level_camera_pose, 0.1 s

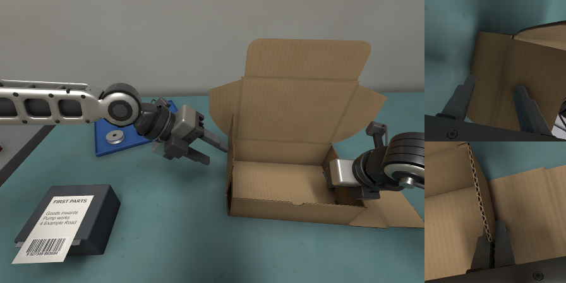R 290 387 282, 4 89 46, 100 0 -9, 2. L 3 313 308, 75 66 9, 66 -74 -7, 50. Base. Head 12 42. Camera 409, 0 67 74, 100 0 0
R572597321504589546600500491002 L501578327575566509566426493050 B500500500 E500500

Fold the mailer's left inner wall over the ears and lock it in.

R573597321504589545600500491000 L508580326572568510569428493050
